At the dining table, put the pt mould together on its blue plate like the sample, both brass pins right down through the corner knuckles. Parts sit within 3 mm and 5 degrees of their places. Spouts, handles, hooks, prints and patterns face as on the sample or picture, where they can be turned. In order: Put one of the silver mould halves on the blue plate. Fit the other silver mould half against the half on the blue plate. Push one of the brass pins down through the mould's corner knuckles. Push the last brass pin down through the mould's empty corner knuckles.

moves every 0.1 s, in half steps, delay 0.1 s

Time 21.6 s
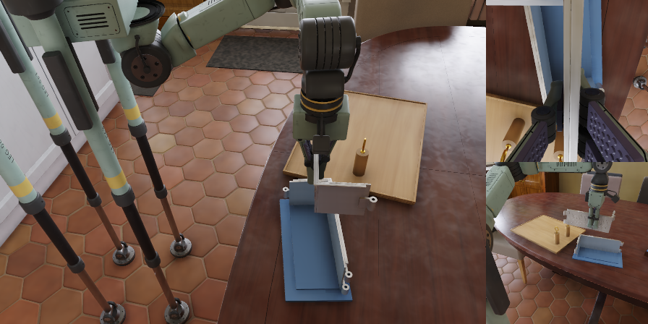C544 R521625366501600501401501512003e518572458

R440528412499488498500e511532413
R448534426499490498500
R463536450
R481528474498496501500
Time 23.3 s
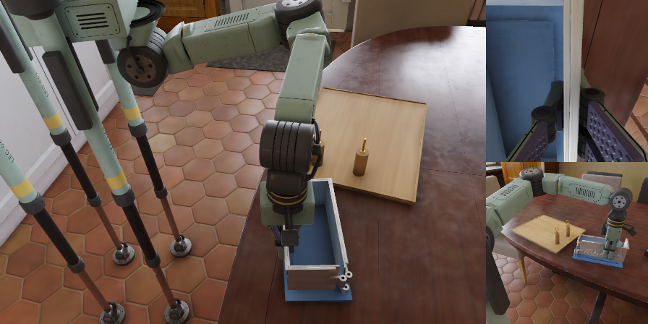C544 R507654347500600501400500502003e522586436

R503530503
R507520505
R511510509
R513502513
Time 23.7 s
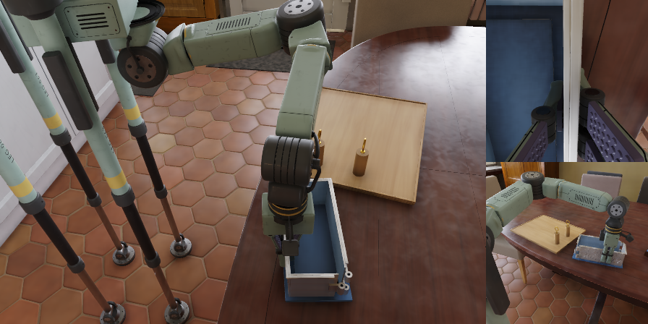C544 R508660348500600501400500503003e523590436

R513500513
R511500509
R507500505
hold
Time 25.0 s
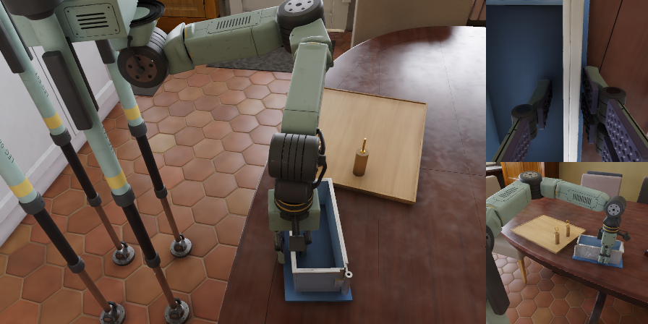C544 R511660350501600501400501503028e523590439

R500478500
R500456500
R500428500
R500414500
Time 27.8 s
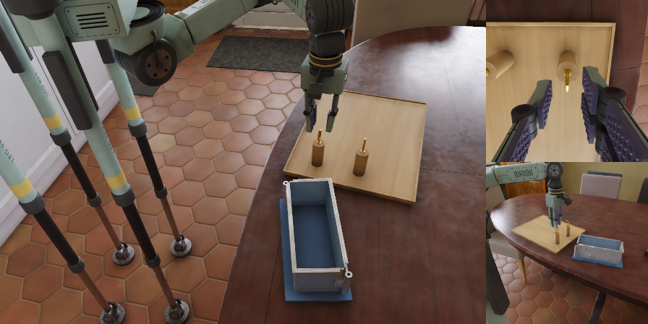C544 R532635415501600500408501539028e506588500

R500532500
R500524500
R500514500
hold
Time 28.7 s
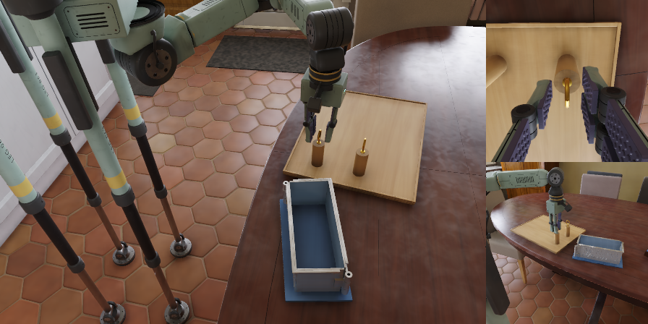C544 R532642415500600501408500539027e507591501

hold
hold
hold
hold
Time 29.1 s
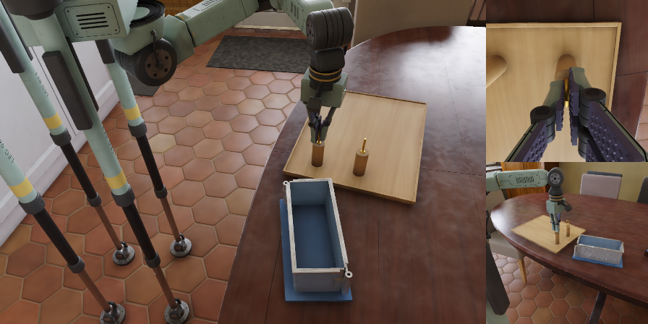C544 R532642415500600501408500539004e507591501

hold
hold
hold
hold
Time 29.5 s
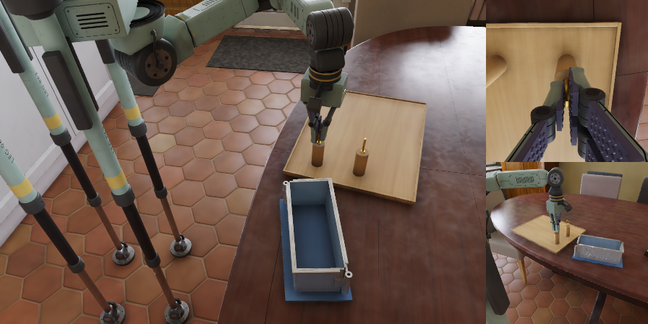C544 R532642415500600501408500539003e507591501

hold
R500486500
R500470500
R499448498
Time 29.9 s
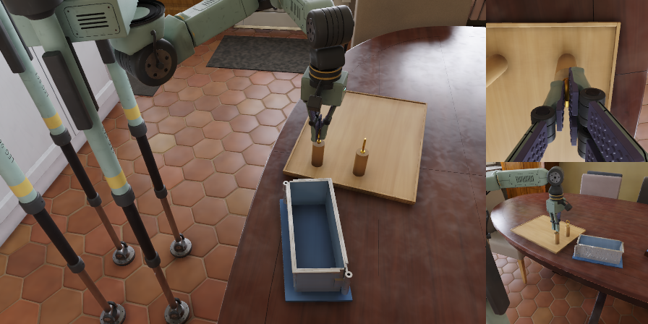C544 R532641415500600501408500539003e507590501

R500434500
R500428500
R499432498
R493452488500496500500
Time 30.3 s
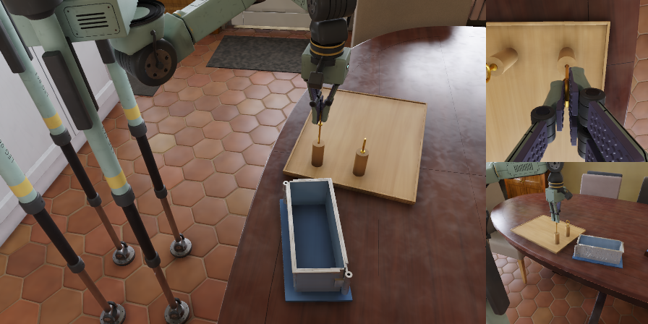C544 R532629415500600500408500539003e506584499

R481474474500492500500
R465492451500484500500
R452498433500476500500
R443500420500472500500
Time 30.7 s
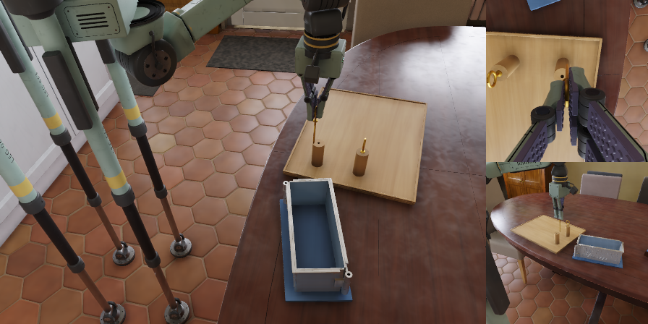C544 R527622407500600501405500531003e507579495

R439500415500470500500
R442502418500470500500
R449502430497474500500
R463502450497482500500e514494454
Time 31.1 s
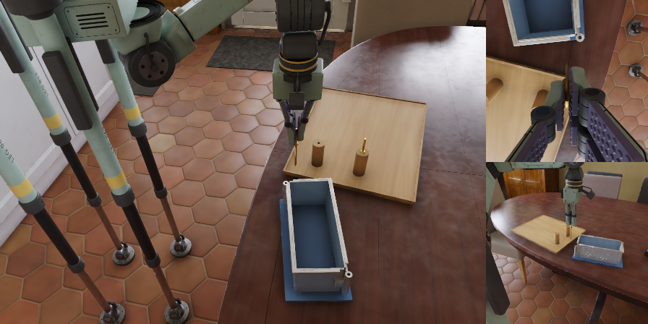C544 R515622390501600502401500510003e511571481

R479502468498488501500e516510469
R491502486e511514485
R496500495
hold
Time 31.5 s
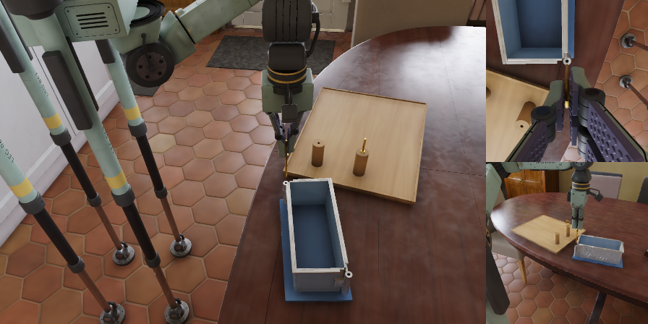C544 R510623384500600501400500503003e514571474

hold
R503508500
R503514500
R500518500
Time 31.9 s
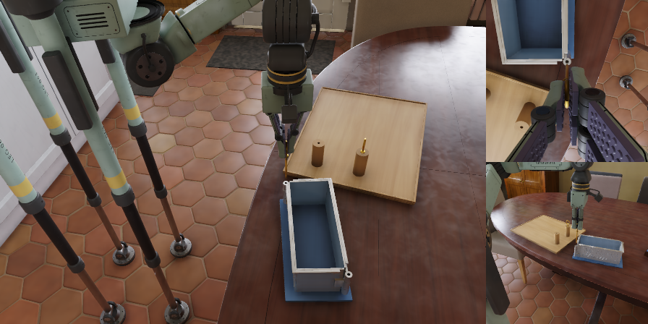C544 R510623384500600501400500503003e514572474

R500520500
R500518500
R500514500
hold
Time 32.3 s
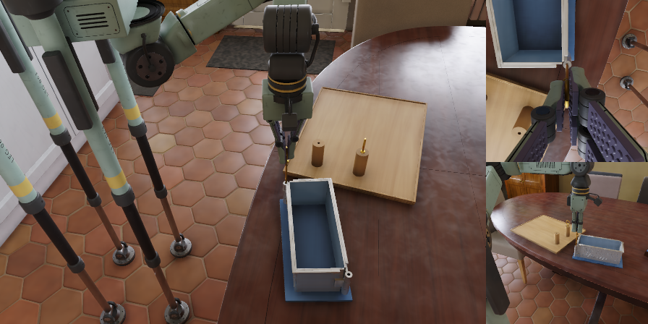C544 R510627384500600501400500503003e515573474

hold
hold
R500512500
R500524500
R500532500
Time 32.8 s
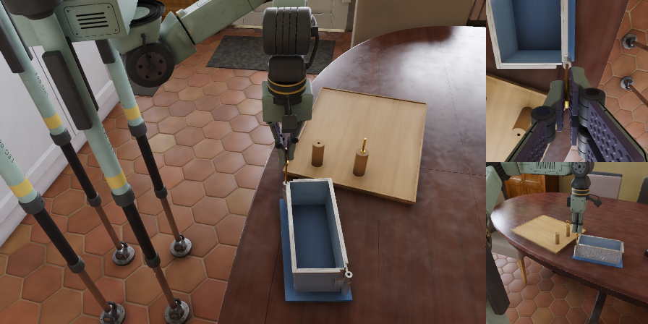C544 R510628384500600501400500503003e515574474

R500536500
R500538500
R500540500
R500538500
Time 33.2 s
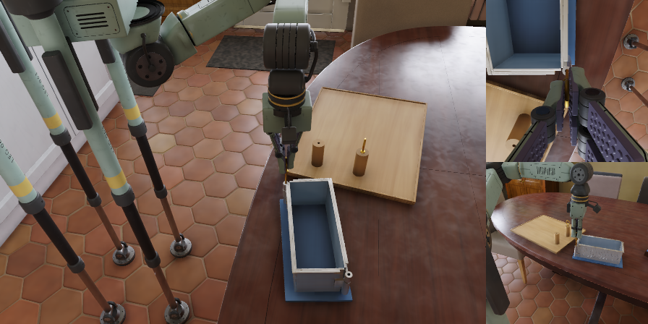C544 R510635384500600501400500503003e516576474

R500538500
R500532500
R500526500
R500520500
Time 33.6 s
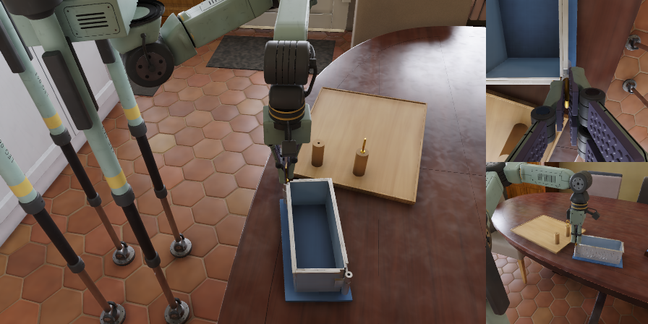C544 R510641384500600501400500503003e517579474

R500514500
R500508500500500500500
R500504500
R500502500
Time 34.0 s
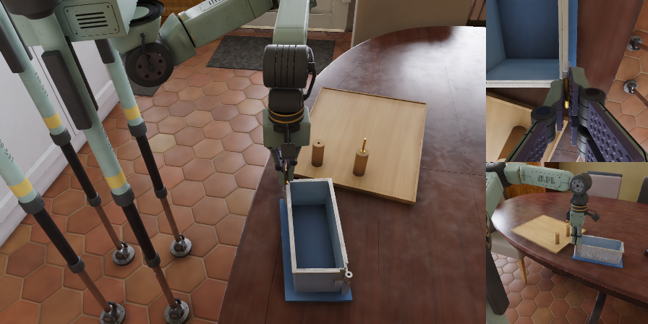C544 R510643384500600500400500503003e517579474

hold
hold
R500502500500500500522
hold
hold
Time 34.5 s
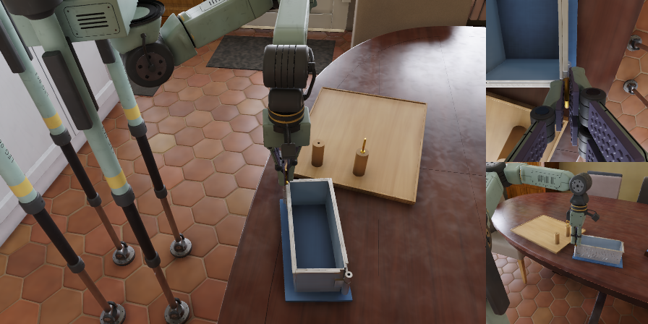C544 R510643384500600501400500503007e517579474

hold
hold
hold
R502492499
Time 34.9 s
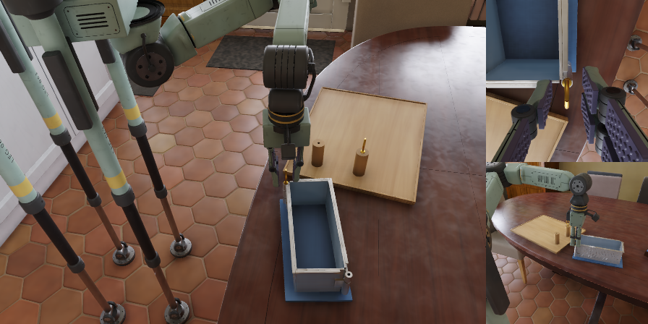C544 R510643384500600500400500503028e517580474

R500478500
R504462502
R509448505500502500500
R533448514500508500500
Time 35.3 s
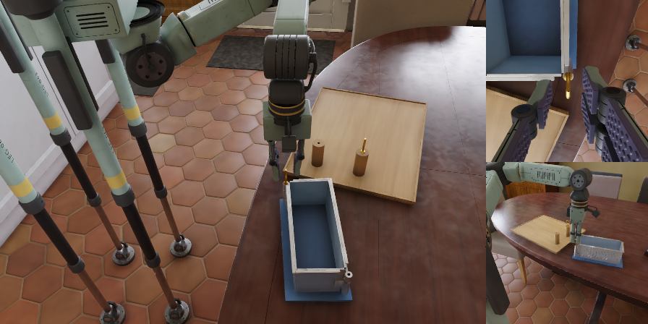C544 R511637385500600500400500503028e516578474

R561462530500516500500
R587476539500520500500
R598488546500522500500
R602496547500524500500
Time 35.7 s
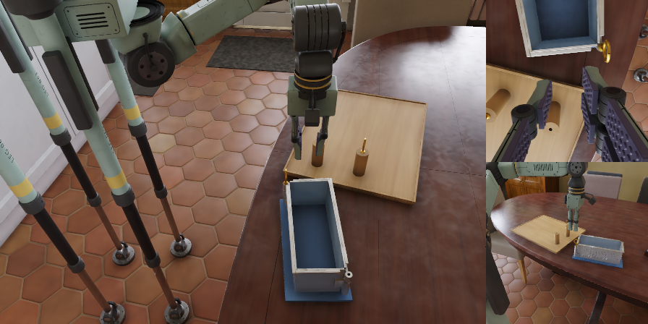C544 R525629391500600500401500515028e514577479

R604502549500526500500
R601508546502524499500
R593514542500522497500
R575520534500518497500
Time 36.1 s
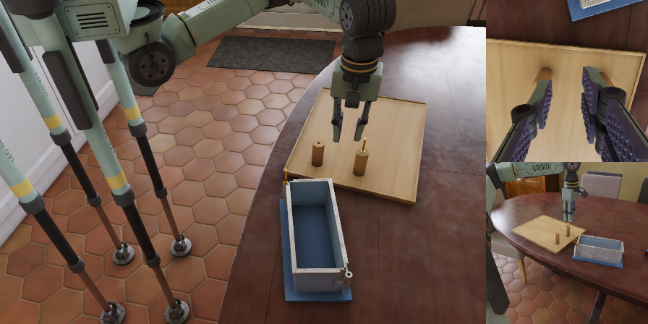C544 R546630401500600500405500532028e514582484

R549524521500512497500
R523520509
R508512504500502500500
hold
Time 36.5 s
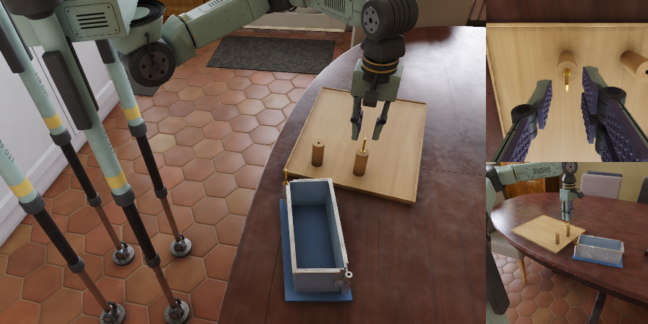C544 R555634405500600500408501539028e515586485

hold
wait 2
R499508498
R499518498502502499500
R500530500
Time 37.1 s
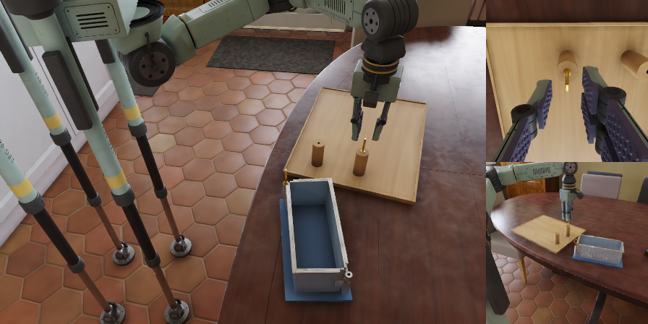C544 R555635405500600500408500539028e515587485

R500534500
R500528500
R500518500
R500508500
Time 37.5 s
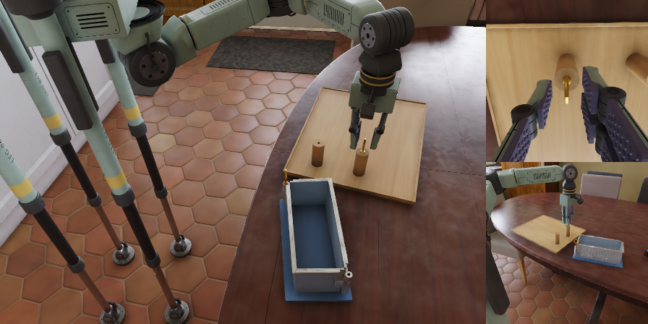C544 R555641405501600500408500540028e515589486

R500504500
hold
hold
R500500500500500500472
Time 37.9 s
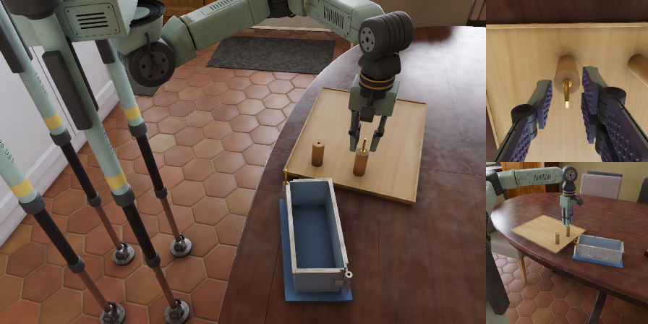C544 R555642405501600500408500540028e515590486

hold
hold
hold
hold
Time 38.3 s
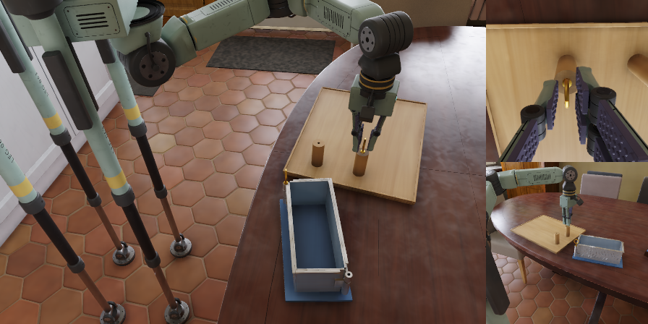C544 R555642405501600500408500540012e515590486

hold
hold
hold
hold
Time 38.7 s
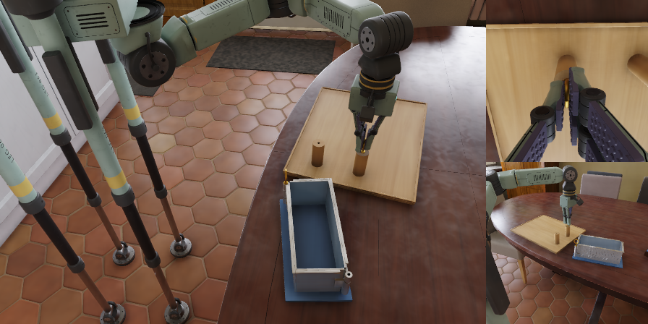C544 R555642405501600500408500540004e515590486

hold
R500484500
R500466500
R500444500
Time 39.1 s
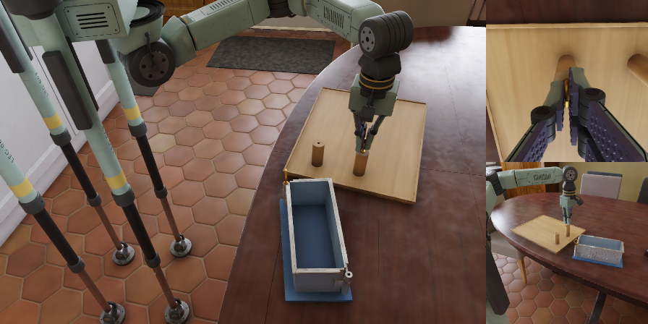C544 R555641405501600500408500540003e515589486

R500430500
R500422500
R499424496
R494442477500496500500
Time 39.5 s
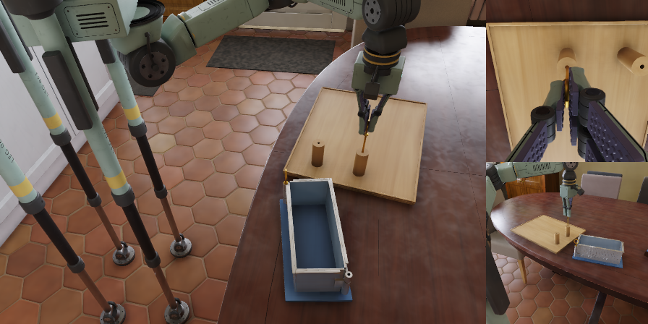C544 R555628405501600500408501540003e514583484

R487462453500492500500
R477478426500488500500
R472484404500486500500
R467492392500484500500
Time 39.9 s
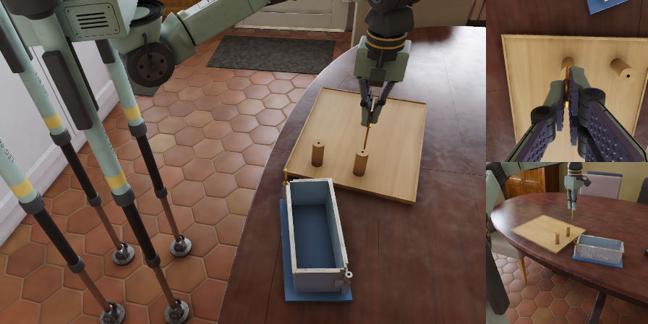C544 R552618396501600500406500535003e515577476

R467496389500484500500
R467498392499484498500
R467498392499484498500
R466500390499484498500
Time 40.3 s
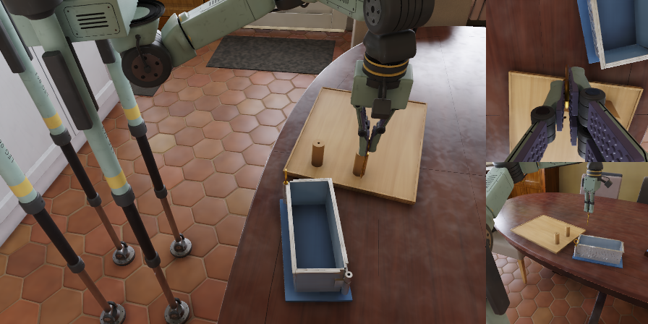C544 R546617374500600501403500524003e519574457

R467502392500484500500
R467504392498484501500
R467506392497484500500
R471512399499486498500
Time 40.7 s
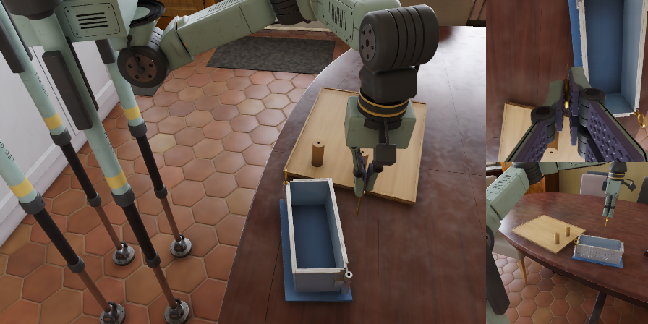C544 R539617350500600501401500512003e518573436

R473516408499488498500
R480522436499490498500
R488522463
R498514488
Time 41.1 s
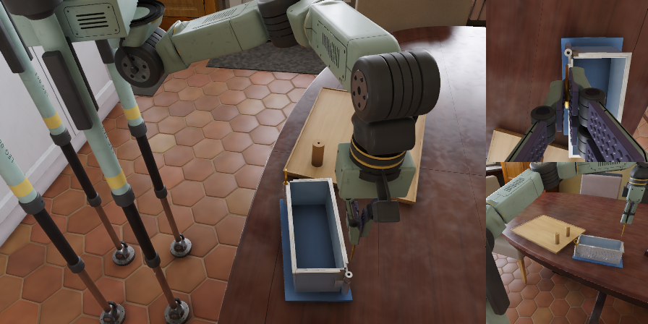C544 R533620332500600501400500503003e514575418

hold
hold
R500500500
hold
